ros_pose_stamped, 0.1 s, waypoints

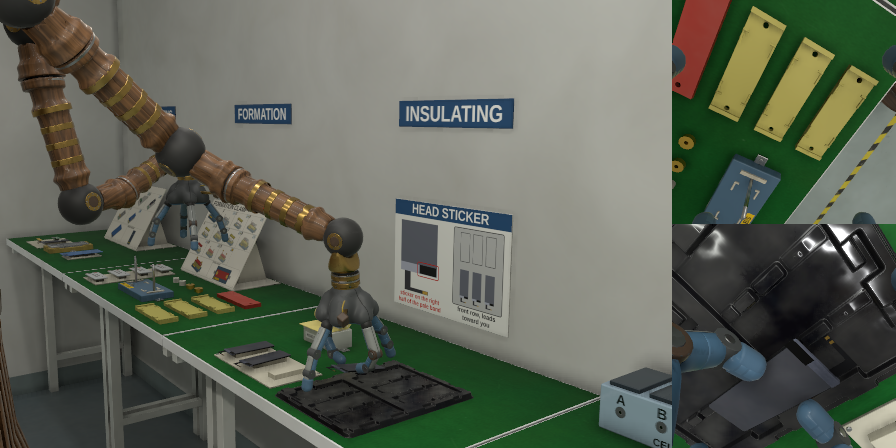R 694 -332 63, 7 3 -100, -35 94 0, 41, tips 0 -32 163, 116 0 177, 0 29 162, -118 0 176. L 479 470 222, 0 0 -100, 0 -100 0, 195, tips 0 110 179, 110 0 179, 0 -110 179, -110 0 179. Camera 168 -1693 591, 34 93 -15, 94 -34 0
right_pose: {position: {x: 0.6938, y: -0.3319, z: 0.0633}, orientation: {x: -0.176, y: 0.984, z: 0.007, w: 0.037}}
right_gripper: {position: 0.0410}
right_thumb: {thumb_x: 0.0000, thumb_y: -0.0321, thumb_z: 0.1629}
right_index: {index_x: 0.1158, index_y: 0.0001, index_z: 0.1768}
right_middle: {middle_x: 0.0000, middle_y: 0.0285, middle_z: 0.1622}
right_ring: {ring_x: -0.1184, ring_y: 0.0003, ring_z: 0.1763}
left_pose: {position: {x: 0.4786, y: 0.4705, z: 0.2217}, orientation: {x: 1.000, y: 0.000, z: -0.001, w: 0.000}}
left_gripper: {position: 0.1954}
left_thumb: {thumb_x: 0.0000, thumb_y: 0.1098, thumb_z: 0.1788}
left_index: {index_x: 0.1098, index_y: 0.0000, index_z: 0.1788}
left_middle: {middle_x: 0.0000, middle_y: -0.1098, middle_z: 0.1788}
left_ring: {ring_x: -0.1098, ring_y: 0.0000, ring_z: 0.1788}

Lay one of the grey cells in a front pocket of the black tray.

right_pose: {position: {x: 0.6827, y: -0.3917, z: 0.0633}, orientation: {x: -0.170, y: 0.984, z: 0.007, w: 0.042}}
right_gripper: {position: 0.0267}
right_thumb: {thumb_x: 0.0000, thumb_y: -0.0242, thumb_z: 0.1584}
right_index: {index_x: 0.1157, index_y: 0.0001, index_z: 0.1769}
right_middle: {middle_x: 0.0000, middle_y: 0.0166, middle_z: 0.1552}
right_ring: {ring_x: -0.1180, ring_y: 0.0003, ring_z: 0.1765}
left_pose: {position: {x: 0.4786, y: 0.4705, z: 0.2214}, orientation: {x: 1.000, y: 0.000, z: -0.001, w: 0.000}}
